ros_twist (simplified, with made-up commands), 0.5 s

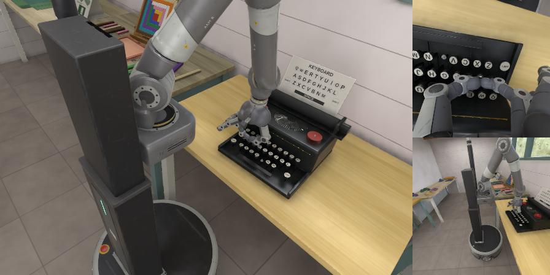R 393 -127 70, 0 3 -100, -18 98 3, 0, tips 0 -13 157, 30 119 161, 0 8 159, -30 120 160. Base. Camera -283 -576 784, 52 53 -67, 74 -67 5

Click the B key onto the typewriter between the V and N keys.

twist: {linear: {x: 0.000, y: 0.000, z: 0.014}, angular: {x: 0.00, y: 0.00, z: 0.00}}
gripper: {position: 0.000}
thumb: {thumb_x: 0.000, thumb_y: -0.002, thumb_z: -0.002}
index: {index_x: 0.000, index_y: -0.003, index_z: 0.002}
middle: {middle_x: 0.000, middle_y: 0.000, middle_z: 0.000}
ring: {ring_x: 0.000, ring_y: -0.008, ring_z: 0.006}
cmd_vel: {linear: {x: 0.000, y: 0.000}, angular: {z: 0.000}}
